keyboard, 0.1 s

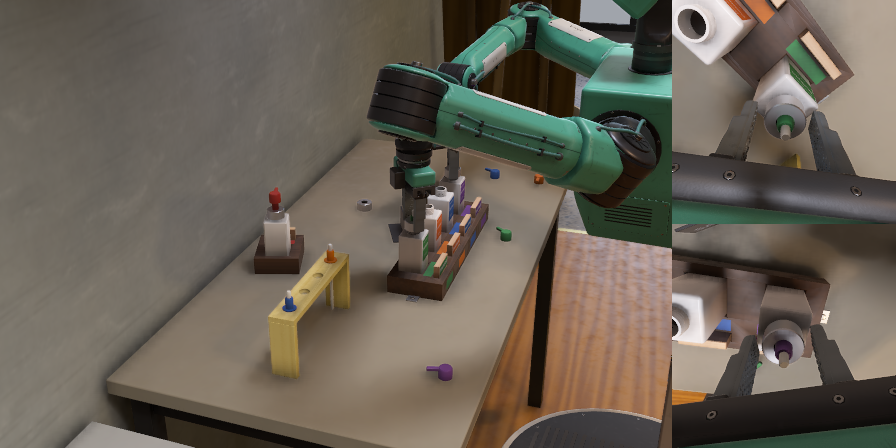R 245 730 1832, 1 100 0, 5 0 100, 48. L 133 726 1554, 0 100 0, 28 0 -96, 48. Base. Camera 867, -1 43 91, 100 3 0

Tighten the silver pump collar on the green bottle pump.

R> x23 L> d1 x23
